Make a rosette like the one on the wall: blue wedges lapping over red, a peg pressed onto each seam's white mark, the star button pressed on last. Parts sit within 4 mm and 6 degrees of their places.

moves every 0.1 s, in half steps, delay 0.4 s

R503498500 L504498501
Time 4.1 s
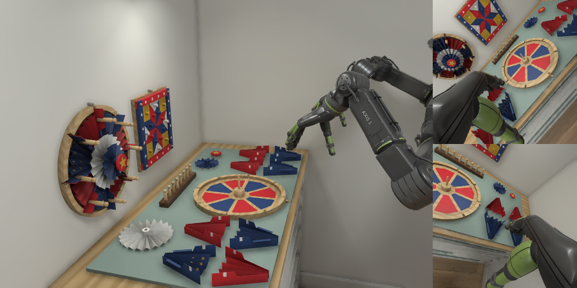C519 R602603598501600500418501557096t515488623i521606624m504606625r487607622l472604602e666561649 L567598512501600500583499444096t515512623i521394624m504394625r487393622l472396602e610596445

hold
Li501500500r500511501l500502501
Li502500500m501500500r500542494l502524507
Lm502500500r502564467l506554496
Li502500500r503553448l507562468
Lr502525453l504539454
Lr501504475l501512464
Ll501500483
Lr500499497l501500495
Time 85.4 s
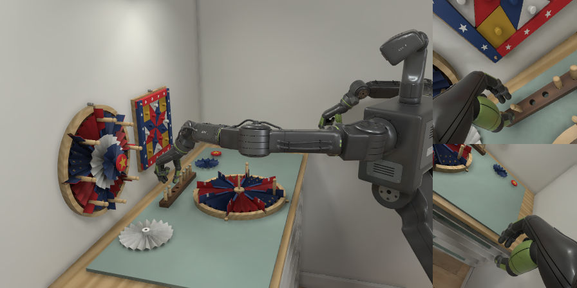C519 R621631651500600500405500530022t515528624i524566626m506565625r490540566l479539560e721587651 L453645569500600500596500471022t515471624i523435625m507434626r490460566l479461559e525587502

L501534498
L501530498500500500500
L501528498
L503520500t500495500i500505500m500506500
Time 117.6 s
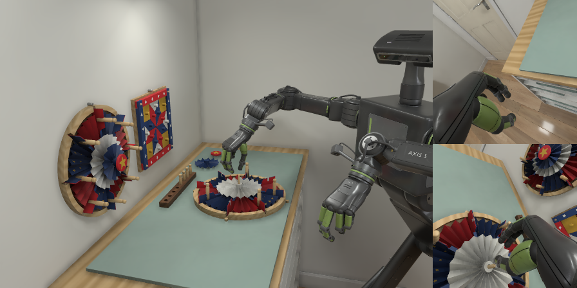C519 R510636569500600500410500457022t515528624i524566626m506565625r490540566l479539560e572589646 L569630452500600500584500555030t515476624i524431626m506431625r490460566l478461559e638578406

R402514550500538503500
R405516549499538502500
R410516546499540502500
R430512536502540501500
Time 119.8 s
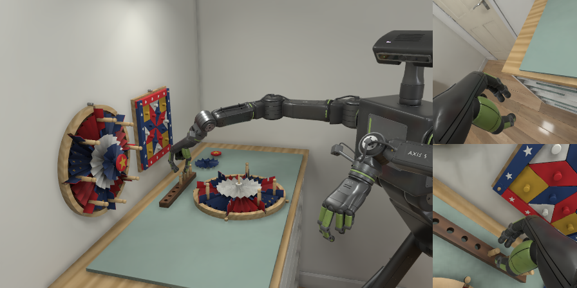C519 R460646595500600500404500529022t515528624i524566626m506565625r490540566l479539560e554593623 L569630452500600500584500555030t515476624i524431626m506431625r490460566l478461559e639578406

R503510500
R503504500i500493499m500495500
Rt500505500i500493499m500495500
Rt500504500i500494500m500495500
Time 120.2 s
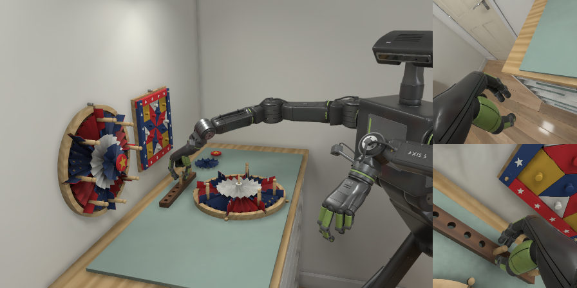C519 R460654596500600500404500529022t515528624i524566626m506565625r490540566l479539560e553595622 L569630452500600500584500555030t515476624i524431626m506431625r490460566l478461559e639578406

Rt500505500m500495500
Rt500499500i499501500m500495500
Rt501504499i499497499m500498499
Rt501510497i498494498m500497498r500500498l500501498
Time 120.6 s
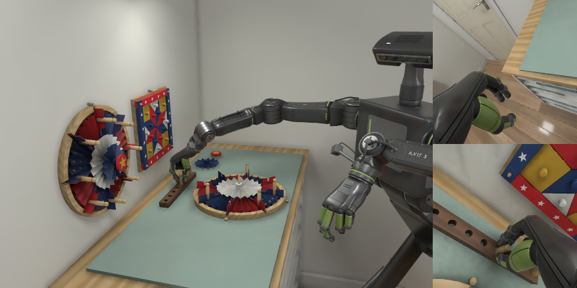C519 R460656596500600500404500529009t515534624i524558625m506560625r490540566l479539560e553596621 L569630452500600500584500555030t515476624i524431626m506431625r490460566l478461559e639578406

Rt501513496i499493498r500500497l501500497
Rm500497498l501501497
R503494500i499493497m500495498r500500497l501501497
R503474500r500500497
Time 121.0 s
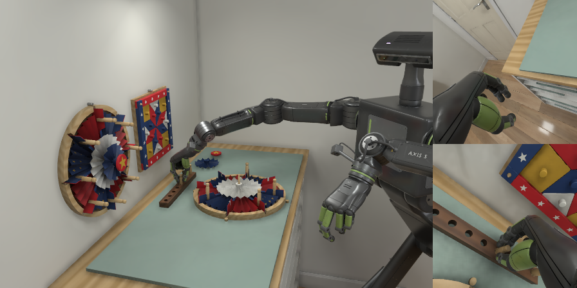C519 R460656595500600500404500529007t515534625i524556626m506555626r490540566l479539560e553596621 L569630452500600500584500555030t515476624i524431626m506431625r490460566l478461559e639578406

R505448497l500500498
R521430481i498493498r500500497l500500498
R538424459
R557432438t502512496r500501497l500501498
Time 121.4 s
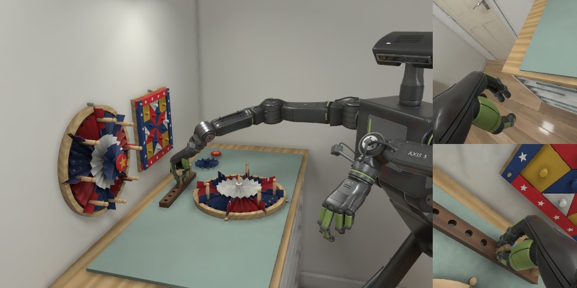C519 R460656596500600500404500529004t514537624i524555626m507556625r490540563l479540556e553596621 L569630452500600500584500555030t515476624i524431626m506431625r490460566l478461559e639578406

R570450425t502513496i498492497m499494497l500501498e503470505
R575462419t502515495i498491497m499493497r500501498
R576468417r500501498l500501498
R579478414t503515495
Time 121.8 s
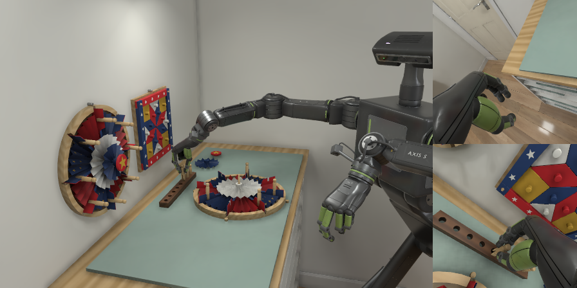C519 R464643591500600500404500529004t514536624i525555626m507556626r490540559l479540554e554591624 L569630452500600500584500555030t515476624i524431626m506431625r490460566l478461559e639578406

R578482411r499501499
R578490411r499502499e483492466
R579500414e481490457
R577512416t502513496i497493497m500494497e481496454
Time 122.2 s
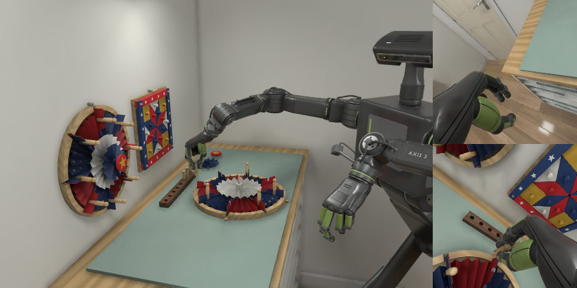C519 R479634574500600500404500529003t514537624i525554626m506556625r490541557l478541552e555586625 L569630452500600500584500555030t515476624i524431626m506431625r490460566l478461559e639578406

R571524424t502514495i497492497e480508451
R552534444t502513496i497493497e484516459
R532542467t502511496i498493497m499495497e490518474
R514528486t502511497m499495498
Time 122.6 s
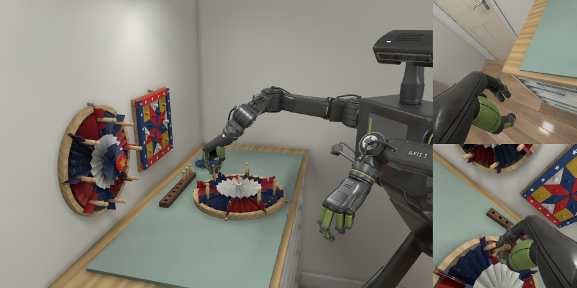C519 R496632554499600500404499529003t515537624i525554626m506556625r490543556l478542551e552584618 L569630452500600500584500555030t515476624i524431626m506431625r490460566l478461559e638578406

hold
hold
hold
hold
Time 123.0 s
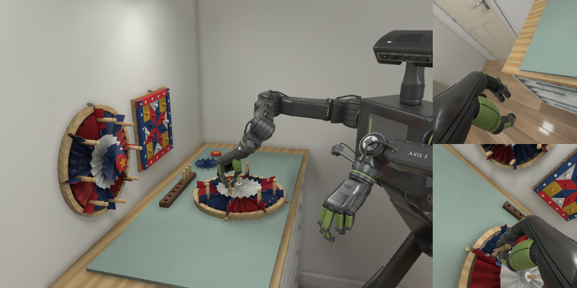C519 R507639541500600501404500529004t515537624i524555626m506556625r490543556l478542551e548586610 L569630452500600500584500555030t515476624i524431626m506431625r490460566l478461559e638578406

hold
R502498504
R501498506
hold
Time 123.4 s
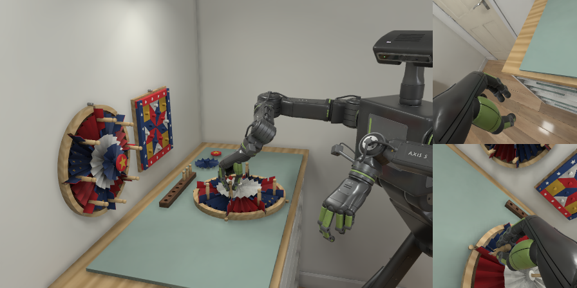C519 R508641541500600500404500529003t515537625i524555626m506555625r490543556l478542551e548587609 L569630452500600500584500555030t515476624i524431626m506431625r490460566l478461559e638578406

hold
hold
R498508503499492502500
R493518505500484503500
R496524505
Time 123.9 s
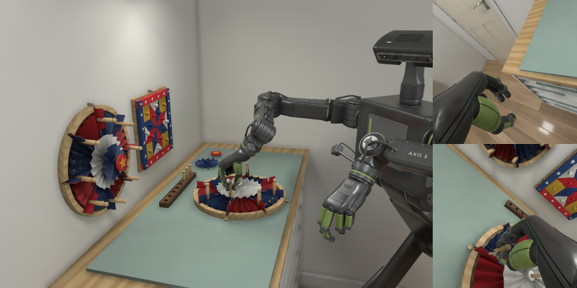C519 R508641541500600500404500529003t515537625i524555626m506555625r490543556l478542551e548587610 L569630452500600500584500555030t515476624i524431626m506431625r490460566l478461559e638578406

R500524503500496500500
R502522501
R502520501
R503520502
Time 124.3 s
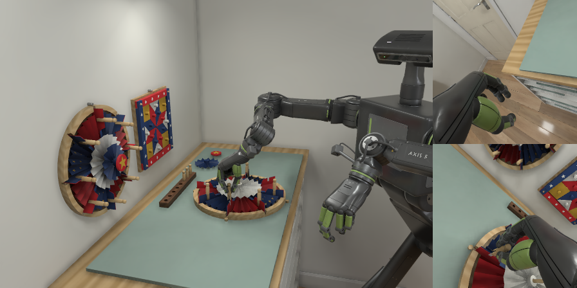C519 R507643542499600500403499522003t515537625i524555626m506555625r490543556l478542551e549588611 L569630452500600500584500555030t515476624i524431626m506431625r490460566l478461559e638578406

R502516501t501513495i498492497m500495497
R502514501t501514495m500494497
Rt501515495i498491497
hold
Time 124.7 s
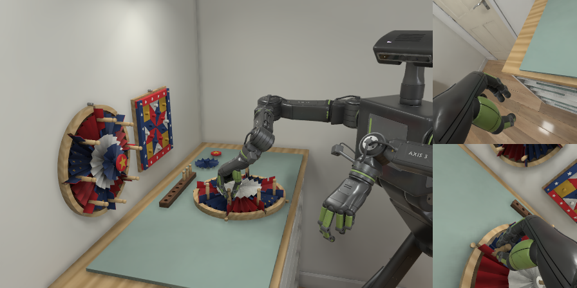C519 R507648542499600500402499521003t515537625i524555626m506555625r490543556l478542551e549590612 L569630452500600500584500555030t515476624i524431626m506431625r490460566l478461559e638578406

hold
R503500502500500500500t501511497i498494498m500495498
R502496501t500504499i499498499m500498499
Rt500499500i500501500m500501500
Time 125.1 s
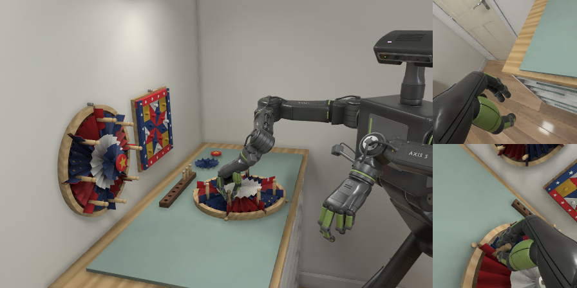C519 R507649542499600500402499521002t515537624i525554626m506555625r490543556l478542551e549591611 L569630452500600500584500555030t515476624i524431626m506431625r490460566l478461559e638578406

Rt500497500i500503500m500503500
R502492501t500495500i500505500m500505500
R503484502t501490500i501514500m500512500r500498504l500498504
R504468501i499511499m500510500l500499503
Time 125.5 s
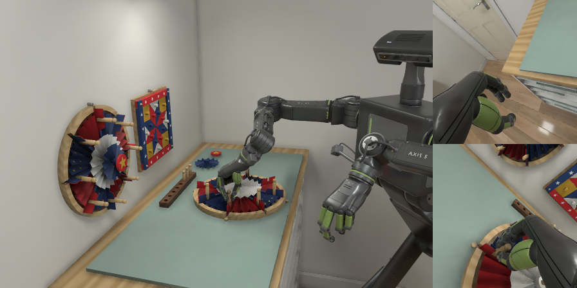C519 R506649542499600500402499521003t514537625i525554626m506556625r490543556l478542551e549591611 L569630452500600500584500555030t515476624i524431626m506431625r490460566l478461559e638578406

R503456500t501495499i499507499m501505500r500498507l501498506e500476497
R499458502t500499500i499501500r500500504e502472501
R493466505t500501500i499499500r500500503l500500503e502480501
R477480510r500500502l500500502e500496500
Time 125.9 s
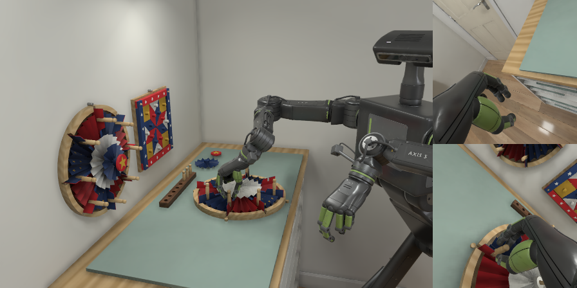C519 R507647542499600500402499522019t515529625i525563626m506564625r490542557l478541552e549591612 L569630452500600500584500555030t515476624i524431626m506431625r490460566l478461559e638578406

R464490513498500499500r500500502e500498500
R476504511r500500502l501499502e500504500
R493506505r500500502l501500501
R503508500l501500501
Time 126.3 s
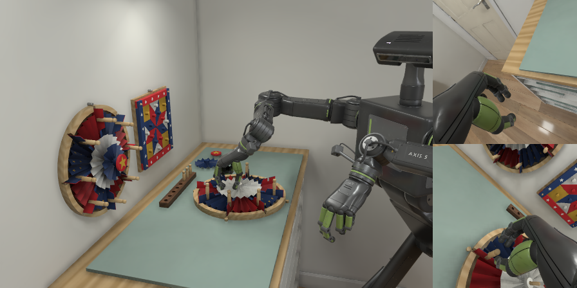C519 R505639542499600500402499521025t515527625i524567625m507566625r490541563l478540557e549586612 L569630452500600500584500555030t515476624i524431626m506431625r490460566l478461559e639578406

R506510499r500499501
R504512501
R502514504
R502518507
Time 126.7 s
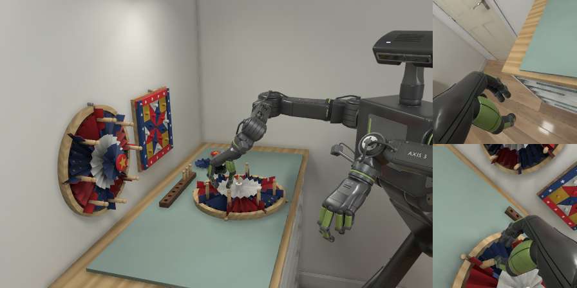C519 R501640544500600500402500521024t515527625i523566625m507566625r490541565l479539559e549587612 L569630452500600500584500555030t515476624i524431626m506431625r490460566l478461559e638578406

R502518507
R503518505t499498500
hold
Rt499497501
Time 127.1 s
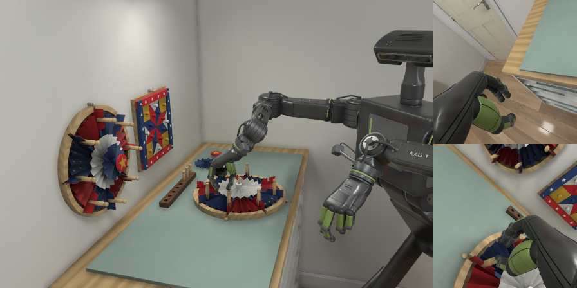C519 R501641543499600499402500521023t515529624i523566625m507566625r490540566l479539559e549588613 L569630452500600500584500555030t515476624i524431626m506431625r490460566l478461559e638578406

Rt499496501
R502512504t500496501i500501500
R501492508t500501500i500498500m500498500
R495472516t501507499i500496499m500496499r500500497l500500498
R475468544502502501500t501513497i499493499m499494498
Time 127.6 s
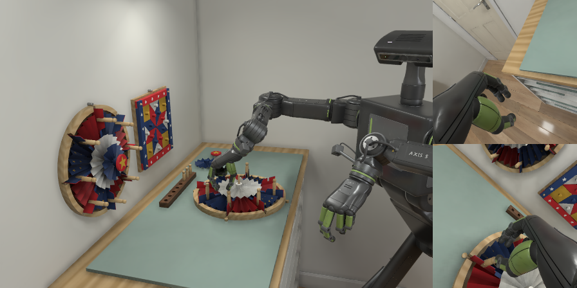C519 R501642544500600499402500521022t515529624i523566625m507566625r490540566l479539559e549588613 L569630452500600500584500555030t515476624i524431626m506431625r490460566l478461559e638578406

R456482575502504501500t501512497i499494499m499494498r500500497l501500497e518492542
R444500593500504500500t499494501i500503501m500503501r500500502l500500502e523502551
R437510601t499490503i501505501r500500502l500500502e524508550
R436516600500502500500e520510539
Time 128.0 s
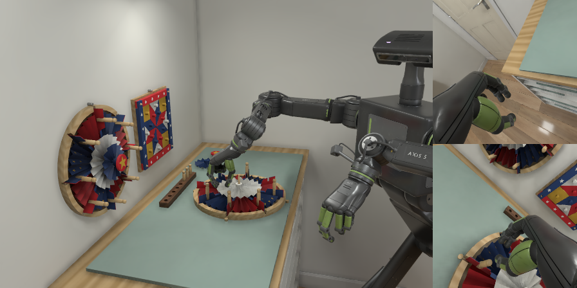C519 R499639546500600500402500521017t515532623i523564625m507564624r490540565l479539558e550587614 L568630452500600500584500555030t515476624i524431626m506431625r490460566l478461559e638578406

R437516598500504503500r500500501e518510532
R437514598500504503500e513508523
R439514599500504500500
R441512596
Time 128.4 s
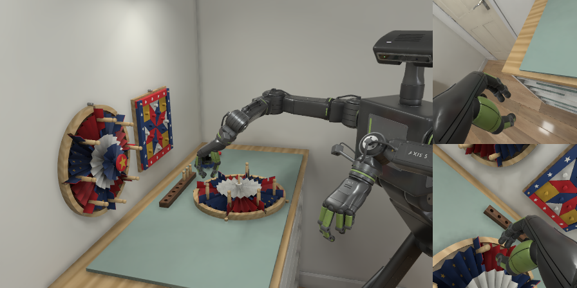C519 R487639567501600500403501524019t515530624i523565625m506565625r490540565l478539559e554587624 L569630452500600500584500555030t515476624i524431626m506431625r490460566l478461559e639578406

R442512592500504500500
R452508577
R464504555500502503500
R482500529500502503500
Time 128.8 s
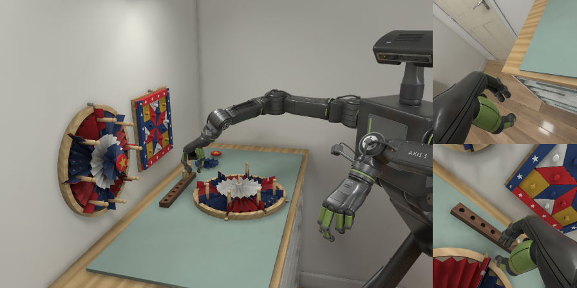C519 R472643589501600500404501527022t515528625i524565625m506565625r490540566l478539559e558589629 L569630452500600500584500555030t515476624i524431626m506431625r490460566l478461559e639578406

hold
hold
hold
hold
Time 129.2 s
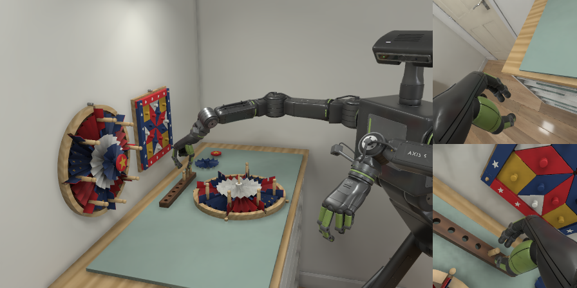C519 R462645604500600500404500528022t515528625i524565625m506565625r490540566l478539559e557591629 L569630452500600500584500555030t515476624i524431626m506431625r490460566l478461559e639578406

hold
hold
R502496497
hold
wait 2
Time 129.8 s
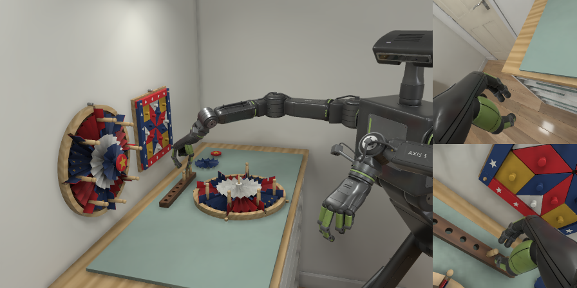C519 R462645604500600500404500529022t515528625i524565625m506565625r490540566l478539559e557592629 L569630452500600500584500555030t515476624i524431626m506431625r490460566l478461559e639578406

R503514500
R503530500
R503536500
R503534500
R503526500e497504495
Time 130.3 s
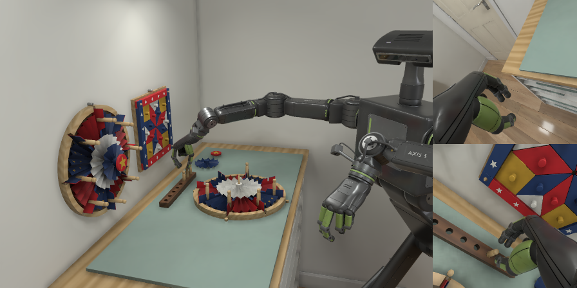C519 R462645604500600500404500529022t515528625i524565625m506565625r490540566l478539559e557591629 L569630452500600500584500555030t515476624i524431626m506431625r490460566l478461559e638578406

R503520500t500507500i500496500m500496500
R503510500
R503506500i500495500m500496500
Rt500506499i500495500m500495500
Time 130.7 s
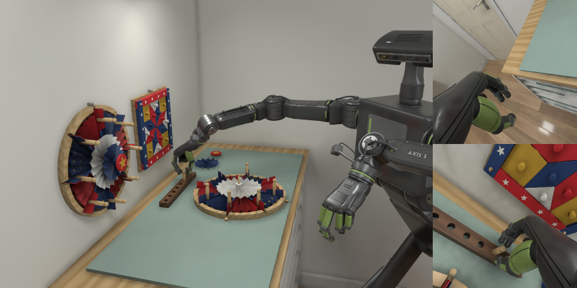C519 R463653604500600500404500529022t515528625i524565625m506565625r490540566l478539559e557595628 L569630452500600500584500555030t515476624i524431626m506431625r490460566l478461559e638578406

Rt500505500i500495500
R503498500t500505500i500495500m500495500
Rt500499500i500499500m500495500
Rt501505498i499498499m500498499
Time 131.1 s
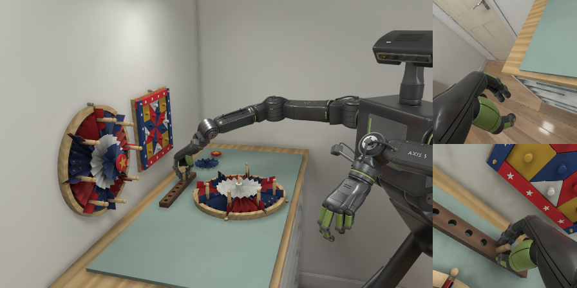C519 R463656604500600500404500529012t515534625i524562625m506562625r490540566l478539559e557595628 L569630452500600500584500555030t515476624i524431626m506431625r490460566l478461559e638578406

Rt501511496i499496498m500497498r500501498l501500498
Rt501512496r500500497
Ri499495498l501500497
R503492500i499494498m499496498r500500497
